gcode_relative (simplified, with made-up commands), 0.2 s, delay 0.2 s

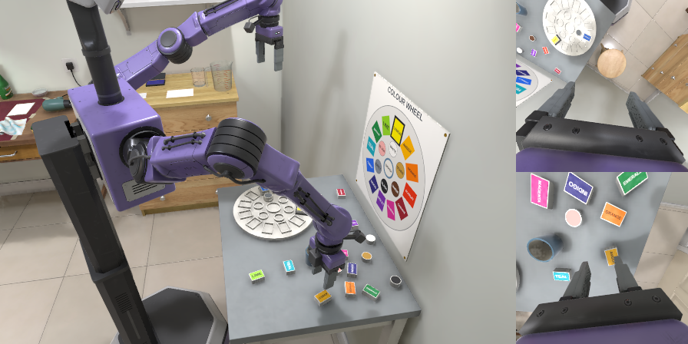R 369 -540 73, -2 1 -100, -12 -99 -1, 44. L 586 22 468, 0 0 -100, 0 100 0, 94. Base. Camera -88 -954 864, 43 69 -59, 84 -55 -3

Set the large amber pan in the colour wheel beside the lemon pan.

T1 G91 G1 X-1.0 Y-1.2 Z-2.0 A0.1 B0.2 C0.2 S44.2
